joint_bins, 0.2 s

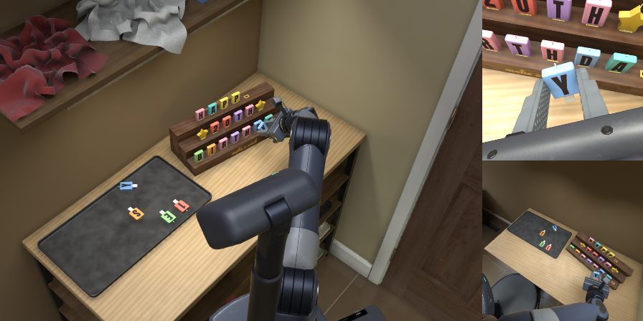R joints 33 65 56 58 43 68, 706 -267 120, 68 25 -69, 54 -80 25, 31. Torso joints 536. Base. Camera -463 421 1461, 59 -31 -74, -42 -91 4

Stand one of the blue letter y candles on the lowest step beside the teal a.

138 151 94 151 135 143 64 128 128 128 128
